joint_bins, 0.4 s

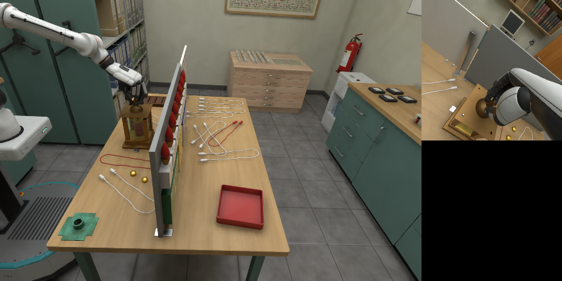R joints -4 8 102 -11 37 -5, 689 64 228, 3 2 -100, 100 2 3, 10, tips 21 50 176, 34 80 178, 8 83 177, -14 61 80, -31 60 72. Torso joints 470. Base. Camera 994 -990 753, 5 82 -57, 100 -2 6

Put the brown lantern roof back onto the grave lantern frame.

129 129 128 130 127 126 0 128 128 128 128 128 128 128 128 128 128 128 128 128 128 128 128 128 128 128
